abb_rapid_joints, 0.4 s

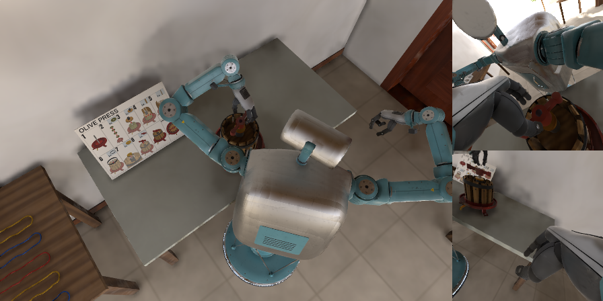R joints 113 81 -81 104 127 -77 -20, 461 -321 946, -26 22 -94, 64 77 1, 14, tips 15 26 124, 15 67 125, 6 44 74. L joints 124 69 -72 117 150 -101 -48, 327 254 1033, -12 5 -99, 47 89 -1, 52, tips 15 -13 124, 22 -80 125, 4 -80 125. Torso joints 147. Base. Camera -347 159 2107, 42 10 -90, 25 -97 1
T_ROB_R: MoveAbsJ [112.6,81.1,-81.1,103.8,126.6,-77.1,-19.8], vmax, fine, tool0;
T_ROB_R: g_MoveTo 14.0;
T_ROB_R: Set_thumb [15.3,26.4,124.1];
T_ROB_R: Set_index [15.2,67.0,125.2];
T_ROB_R: Set_middle [6.3,43.8,74.3];
T_ROB_L: MoveAbsJ [123.9,69.0,-72.3,117.1,149.7,-100.8,-48.5], vmax, fine, tool0;
T_ROB_L: g_MoveTo 51.8;
T_ROB_L: Set_thumb [15.1,-13.3,124.3];
T_ROB_L: Set_index [21.5,-80.2,125.1];
T_ROB_L: Set_middle [3.7,-80.1,125.0];
Set_torso [146.6];
Set_base [0.0,0.0,0.0];

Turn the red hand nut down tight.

T_ROB_R: g_MoveTo 14.2;
T_ROB_R: Set_thumb [15.5,27.0,124.3];
T_ROB_R: Set_index [14.9,67.3,125.2];
T_ROB_R: Set_middle [6.3,43.8,74.7];
T_ROB_L: MoveAbsJ [124.2,68.7,-72.0,116.7,150.1,-101.1,-48.0], vmax, fine, tool0;
T_ROB_L: g_MoveTo 51.5;
T_ROB_L: Set_thumb [31.1,-22.3,124.3];
T_ROB_L: Set_index [22.0,-90.2,124.6];
T_ROB_L: Set_middle [3.7,-87.1,126.0];
Set_base [-0.1,0.0,0.0];
